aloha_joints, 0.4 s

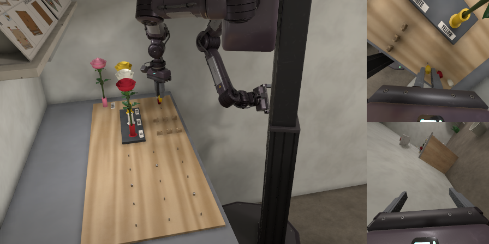R joints 36 14 -141 82 -79 13 -167, -102 -291 883, -82 -55 -18, -21 57 -79, 110. L joints 86 -11 -118 71 -63 5 53, 429 -99 961, 0 0 -100, 86 -51 0, 15. Torso joints 902. Base. Camera 13 1258 1552, 20 -86 -46, -98 -21 -4
[1.504, -0.194, -2.065, 1.232, -1.094, 0.086, 0.928, 0.14, 0.635, 0.245, -2.459, 1.428, -1.387, 0.230, -2.910, 1.00, 0.902, 0.000, 0.000, 0.000]

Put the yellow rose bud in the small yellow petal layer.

[1.696, -0.119, -1.932, 1.382, -1.226, 0.187, 0.974, 0.13, 0.637, 0.247, -2.459, 1.433, -1.388, 0.228, -2.908, 1.00, 0.902, 0.000, 0.000, 0.000]
